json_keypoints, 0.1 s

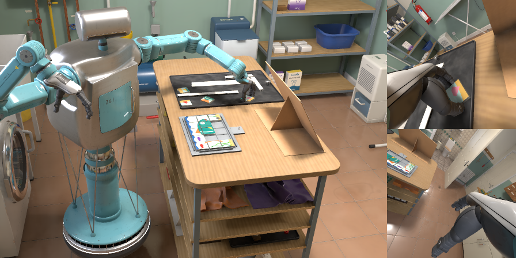R 360 -400 363, 0 0 -100, 92 38 0, 96, tips 15 -12 123, 21 106 124, 4 106 125. L 455 650 21, 0 0 -100, -5 -100 0, 50, tips 15 -13 124, 24 -79 125, 7 -79 125. Base. Camera 1389 -1188 1050, -49 70 -52, 81 58 2
{"right": {"points": [360.6, -399.5, 482.5, 306.9, -422.0, 362.6, 414.0, -377.4, 362.4], "thumb": [15.1, -12.1, 123.1], "index": [21.2, 105.7, 124.2], "middle": [4.1, 106.4, 125.3]}, "left": {"points": [455.0, 649.7, 141.0, 453.0, 614.9, 20.9, 456.5, 685.2, 21.2], "thumb": [15.2, -13.3, 124.1], "index": [23.5, -78.7, 125.0], "middle": [6.5, -78.7, 124.9]}, "base": [0.0, 0.0, 0.000]}

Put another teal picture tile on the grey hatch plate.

{"right": {"points": [360.3, -399.7, 482.8, 306.7, -422.2, 362.9, 413.8, -377.6, 362.7], "thumb": [15.0, -12.0, 123.1], "index": [21.2, 105.6, 124.3], "middle": [4.0, 106.3, 125.3]}, "left": {"points": [453.9, 649.5, 154.0, 452.4, 622.5, 33.9, 455.1, 677.8, 34.2], "thumb": [16.0, -23.8, 123.1], "index": [23.8, -72.9, 124.9], "middle": [6.5, -72.9, 123.8]}, "base": [0.1, -0.1, 0.000]}
